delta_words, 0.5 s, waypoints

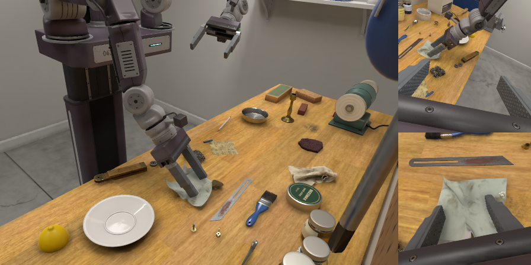R 25 477 579, 58 79 -20, -32 0 -95, 66. L 48 215 951, -39 44 -81, -91 -8 40, 110. Camera 1395, 3 49 87, 100 -6 0

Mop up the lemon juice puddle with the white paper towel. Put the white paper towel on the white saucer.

R left 10 down 1 near 20 tipaway 0 open 1 L right 0 tipaway 0
